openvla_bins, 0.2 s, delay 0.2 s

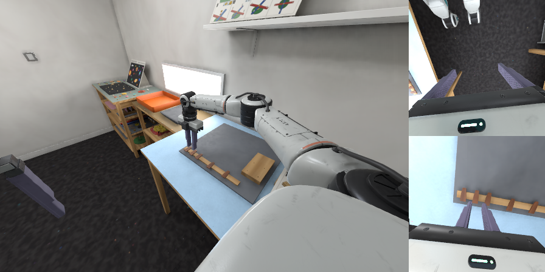R -68 52 743, 0 82 57, 76 37 -53, 30. L -332 169 222, 0 82 57, -71 41 -58, 128. Base. Head -45 35. Camera 1353, 0 -82 -58

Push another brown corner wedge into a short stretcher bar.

128 128 128 128 128 128 60 128 128 128 128 128 128 255 118 128 128 128 128
